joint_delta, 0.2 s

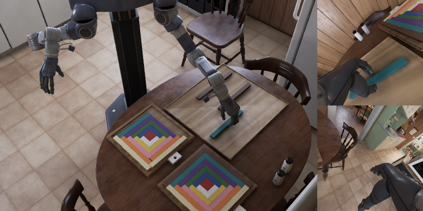R joints 100 75 -55 129 70 -102 43, 332 -400 264, 0 0 -100, 88 -48 0, 96, tips 15 -12 123, 21 106 124, 4 106 125, -13 107 122, -28 104 102. L joints 45 41 -41 74 10 -72 27, 594 406 38, 0 0 -100, -86 -51 0, 32, tips 15 -23 124, 24 -70 125, 7 -71 126, -10 -40 66, -22 -39 59. Torso joints 515. Base. Camera 1575 -97 1434, -64 10 -76, 21 98 -5

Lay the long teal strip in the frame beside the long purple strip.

L499491499493494515501491t500495500i500504500m499506500r500500500l500500500 B500500500
